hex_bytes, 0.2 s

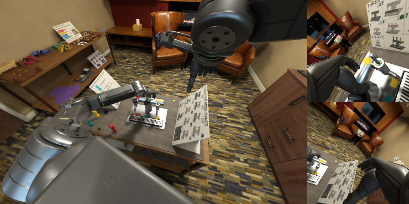R 127 204 258, 0 100 0, 49 0 87, 81, tips 13 -10 103, 18 89 104, 3 90 105, -11 90 102, -24 88 86. L -18 563 488, 0 100 1, -61 0 -79, 45, tips 20 -15 105, 20 -72 105, 5 -72 105, -8 -34 55, -18 -33 50. Base. Camera 773, 0 77 64, 100 0 0

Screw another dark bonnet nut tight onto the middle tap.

7FF8088028008008000008008008008008008008008008008008008008008008007B78768058008008005327D78347FE800800800800800800800800800800800800800800800
